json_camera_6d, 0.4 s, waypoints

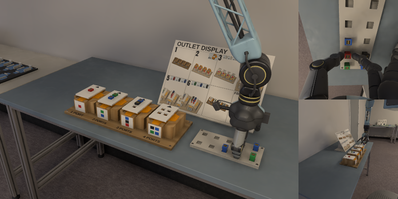R 294 158 879, 1 87 50, 50 -43 75, 21, tips 0 -24 175, 30 125 157, 0 21 178, -30 125 157. Camera 577, 1 -89 -46
{"arm": {"position": [0.294, 0.158, 0.879], "rotation": [-0.866, -0.239, 0.439, 0.499, -0.434, 0.750], "gripper": 0.021, "thumb": [0.000, -0.024, 0.175], "index": [0.030, 0.125, 0.157], "middle": [0.000, 0.021, 0.178], "ring": [-0.030, 0.125, 0.157]}}

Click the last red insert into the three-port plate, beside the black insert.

{"arm": {"position": [0.294, 0.158, 0.879], "rotation": [-0.870, -0.238, 0.432, 0.494, -0.434, 0.754], "gripper": 0.002, "thumb": [0.000, -0.020, 0.175], "index": [0.030, 0.122, 0.159], "middle": [0.000, 0.013, 0.176], "ring": [-0.030, 0.122, 0.159]}}
